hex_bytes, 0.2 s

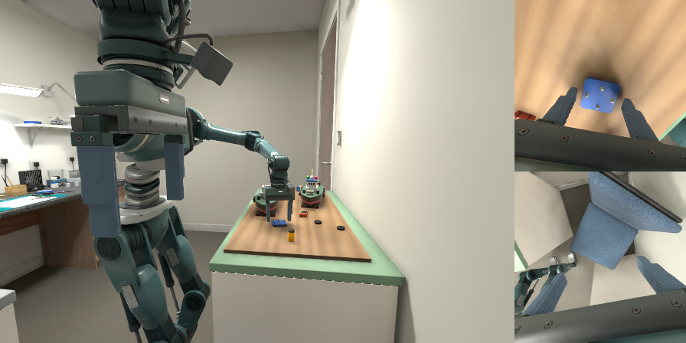R -117 65 244, 0 100 0, -13 0 -99, 110. L 81 291 857, 0 100 0, -99 0 -12, 70. Base. Camera 330, 0 13 99, 100 0 0

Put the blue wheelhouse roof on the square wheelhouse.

8008008008008008000008047FA86F8008008005D8800800800
